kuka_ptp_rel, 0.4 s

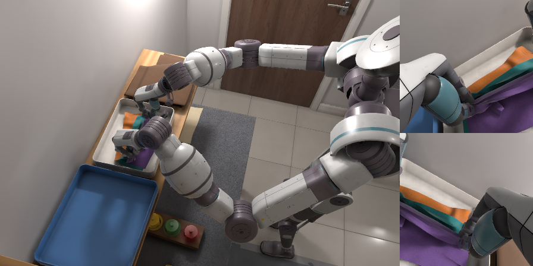R joints 76 16 -61 88 35 -88 59, 793 78 399, 4 7 -100, 100 -1 4, 0, tips 21 42 152, 29 57 153, 7 56 152. L joints 53 26 -15 95 30 -94 18, 794 266 402, 4 -7 -100, -100 1 -4, 0, tips 21 -42 152, 29 -58 153, 6 -56 151. Torso joints 569. Base. Camera 420 898 1522, 10 -57 -82, -97 -23 4

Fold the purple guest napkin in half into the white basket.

R: PTP_REL {A1 0.74, A2 0.18, A3 0.49, A4 1.77, A5 -0.50, A6 -1.28, A7 0.51}
L: PTP_REL {A1 0.37, A2 0.30, A3 0.49, A4 2.00, A5 -0.09, A6 -0.48, A7 0.46}
